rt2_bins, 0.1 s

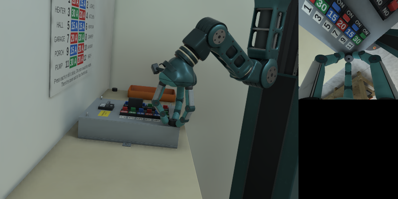R 376 -33 78, 1 0 -100, -89 45 -1, 26, tips 0 -21 152, 19 11 152, -19 11 152. Base. Camera 901 513 300, -61 -76 -23, -79 60 10

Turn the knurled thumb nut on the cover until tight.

0 128 128 128 128 128 128 224 128 129 128 127 127 128 129 127 128 128 128 128
